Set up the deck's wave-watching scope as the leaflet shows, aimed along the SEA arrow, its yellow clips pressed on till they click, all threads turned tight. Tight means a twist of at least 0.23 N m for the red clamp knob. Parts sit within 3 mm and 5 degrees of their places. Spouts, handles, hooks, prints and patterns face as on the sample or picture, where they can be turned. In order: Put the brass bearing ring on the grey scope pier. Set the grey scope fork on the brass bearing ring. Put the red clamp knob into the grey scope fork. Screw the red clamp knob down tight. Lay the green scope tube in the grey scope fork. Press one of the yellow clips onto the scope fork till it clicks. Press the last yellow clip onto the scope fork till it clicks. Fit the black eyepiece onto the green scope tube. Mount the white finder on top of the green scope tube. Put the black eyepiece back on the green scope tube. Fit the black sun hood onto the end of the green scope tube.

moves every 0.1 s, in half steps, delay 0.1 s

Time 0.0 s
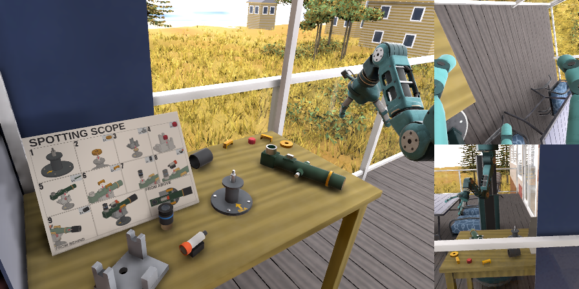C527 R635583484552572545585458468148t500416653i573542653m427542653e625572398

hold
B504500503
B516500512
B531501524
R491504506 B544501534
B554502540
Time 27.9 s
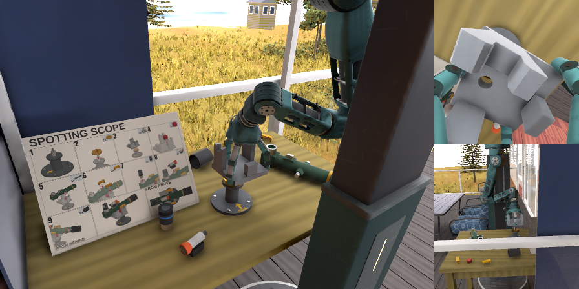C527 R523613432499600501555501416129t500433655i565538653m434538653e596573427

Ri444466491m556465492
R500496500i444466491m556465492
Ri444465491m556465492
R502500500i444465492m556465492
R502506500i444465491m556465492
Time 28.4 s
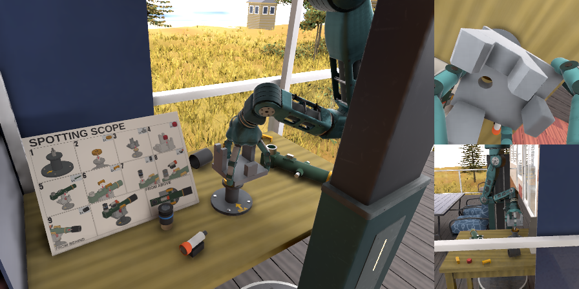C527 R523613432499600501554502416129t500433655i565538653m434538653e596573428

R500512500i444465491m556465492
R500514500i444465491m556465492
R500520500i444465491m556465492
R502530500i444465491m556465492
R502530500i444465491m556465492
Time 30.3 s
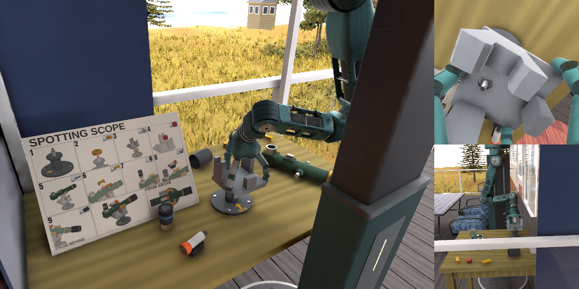C527 R523624432499600502554502416130t500432655i566538653m434538653e598572428

Rt500497501i509505498m490506498
Rt500497501i511506497m489506497
R500504500t500493499i510506496m490506496
Rt500487497i506504498m495503498
Rt500484494i502501499m499501499
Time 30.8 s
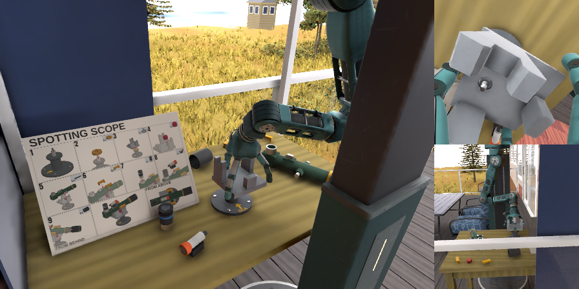C527 R523624432499600502554502416148t500425655i578545650m421546650e598572428

Rt500488495
Rt500493497
Rm501500500
hold
hold
R500462500t500509503i492495503m508495503
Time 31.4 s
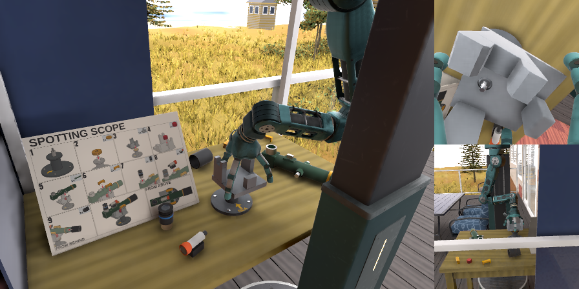C527 R523624432499600502554502416148t500410650i579545650m422545649e598572428

R496424501500502500500t500515503i487492503m513492503
R478408503502508498500t500516502i485491502m515491502
R459410509503516491500i488493501m512493501
R444418527501522492500t500506500i490494500m511494500
R441430550497524494500t500504500i490494500m511494500
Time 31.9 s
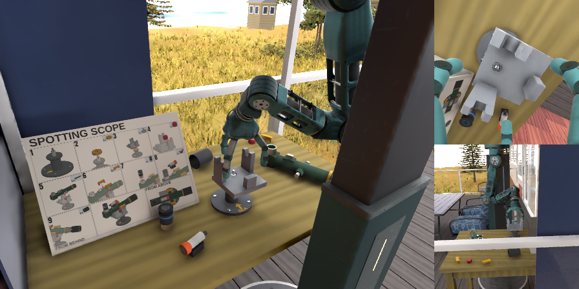C527 R518604433502600502547501412127t500427652i562536652m439535652e579578423

R457452576499522496500t500504500i490494500m510494500
R477472597504520497500t500505500i490494500m511494500
R497492608506518499500t500508500i490494500m511494500
R509504608506516501500t500509500i490494500m511494500
R521516606508514501500t500510500i490494500m510494500
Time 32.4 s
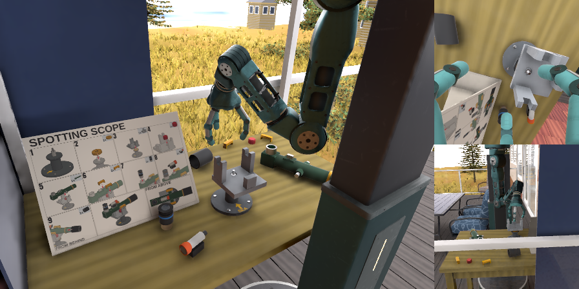C527 R511596456504600502530501405096t500436653i546527652m455526652e562580423

R527524603508514501500t500510500i490494500m510494500
R534530600506516499500t500510500i490494500m505497500
R538534597504516499500t500509500i496497500m504498500
R540538597504516501500t500511500i496498500m504498500
R542542597502516502500t500512500
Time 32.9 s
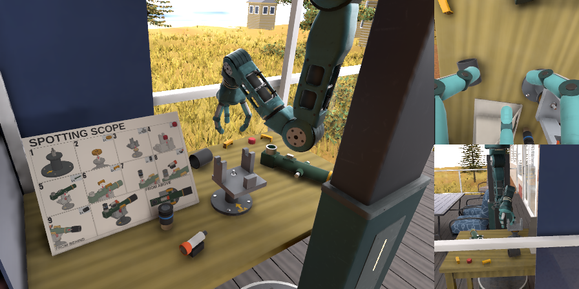C527 R519602483505600505516504401069t500452653i534520653m465520652e561580425

R541542595500516502500t500502499i496498499
R539542593500518500500t500504499i492495498m508495498
R537542593500518500500t500501500i499500500m501500500
R536540596498516502500t500506499i498499499m503498499
R536538598498516502500t500501500i504502501m496502501
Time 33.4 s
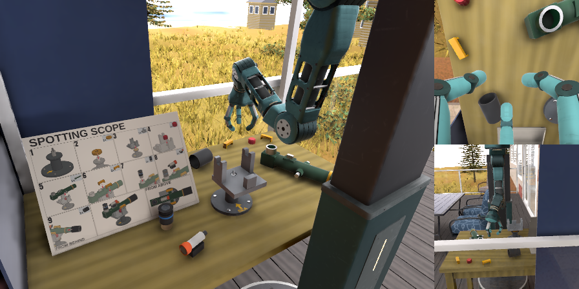C527 R530613508505600503501503400055t500460652i529517652m471517652e557578437

R536534600498516502500t500502501
R536534598500516502500t500501501
R536532598500516502500
R540536595500514502500
R541540591501514504500
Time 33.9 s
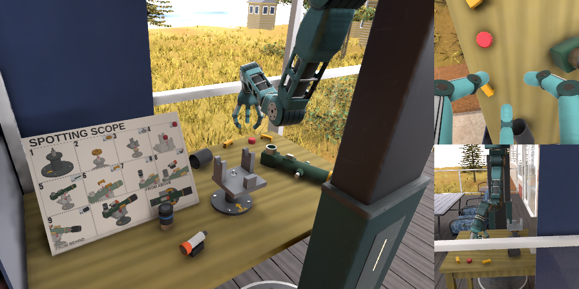C527 R541621535503600500486500401057t500463653i532518652m468518652e555572457

R538556575501512506500
R534568557503508506500
R519550527502504502500
hold
R495504497
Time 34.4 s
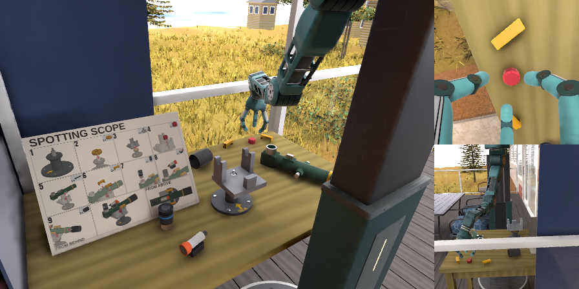C527 R549633550500600499478499402057t500463653i532518652m468519652e556565468

hold
hold
hold
R498504502
hold
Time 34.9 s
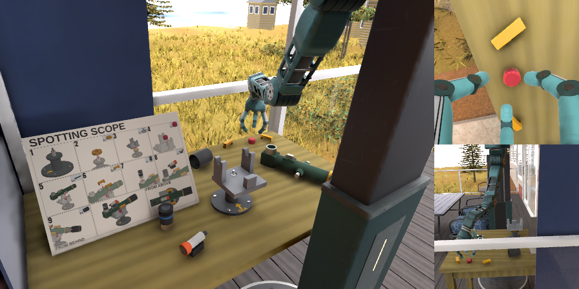C527 R549633550500600500478500402057t500463653i532518652m468519652e556566468

hold
hold
R500528498
R499556496500502502500
R500562498
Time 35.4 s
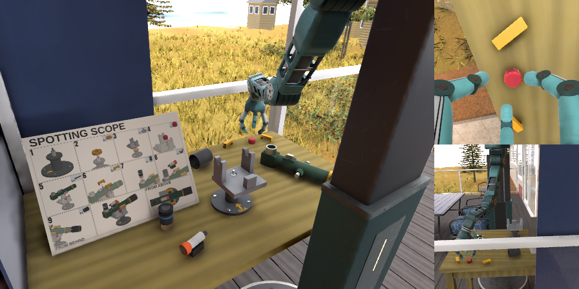C527 R549638549500600500478500402057t500463653i532518652m468519652e556565469

R500550500
R500530500
hold
hold
hold
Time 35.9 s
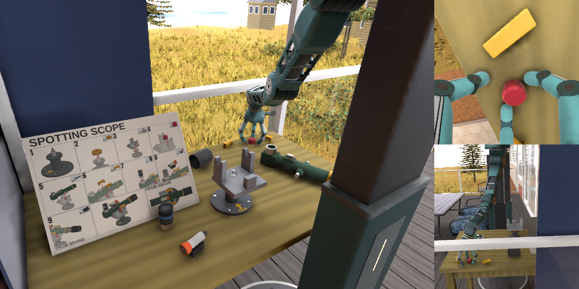C527 R548646550499600500478500403057t500463653i532518652m468519652e555563472

hold
hold
hold
R500498500
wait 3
Rt500491501i498499501m502499501
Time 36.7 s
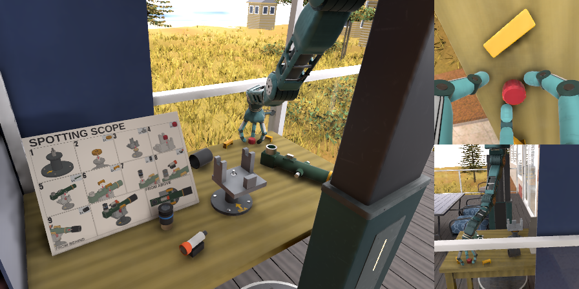C527 R548646549499600500478500403057t500463653i532518652m468519652e555563472

hold
Rt500491501i498499501m502499501
Rt500491500i497498500m503498500
Rt500491500i496498500m504498500
Rt500491500i496498500m504498500
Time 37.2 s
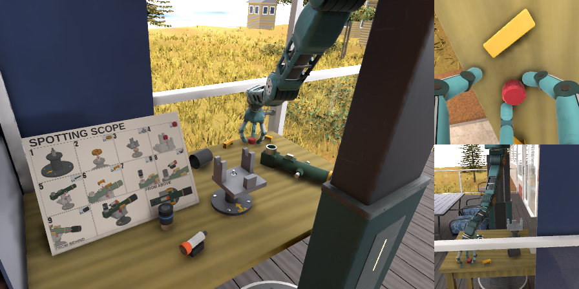C527 R548646549499600500478500403062t500449654i529516653m471517653e555563472

Rt500491500i496498500m504498500
Rt500491500i496498500m504498500
Rt500491499i496498499m504497499
Rt500491499i496498499m505497499
Rt500491498i496498499
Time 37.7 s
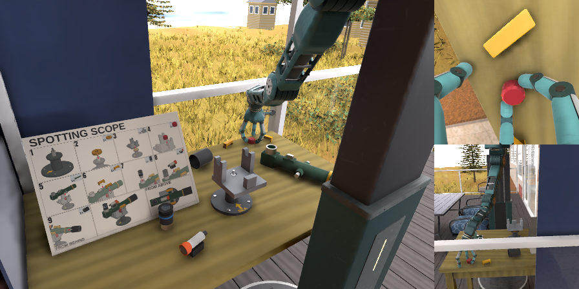C527 R548646549499600500478500403063t500436653i524514653m476514653e555563472

Rt500491498m505497499
R500494500t500491498i496498500
R500462500t500491498m505497499
R500432498t500491498i495497499m506497498
R500446498t500492497i494497498
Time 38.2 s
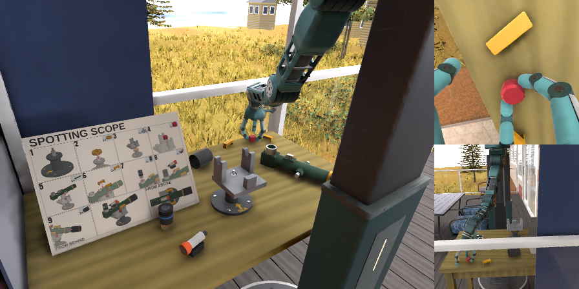C527 R548639550500600500478500403072t500421650i524514654m478513653e556565469

R500478498t500493498
hold
hold
hold
hold
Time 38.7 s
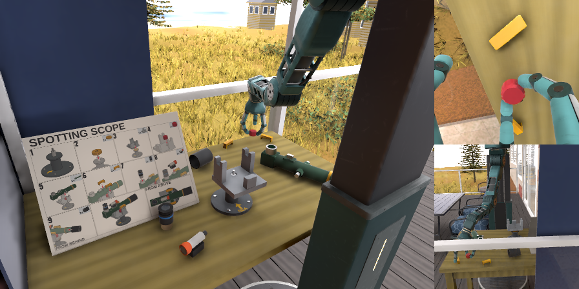C527 R548636549499600500478500403076t500414648i524514654m478513653e556566468

R485484472496508499500
R467470447490516500500
R449466437490518500500
R440466439490518500500
R432468442490516502500
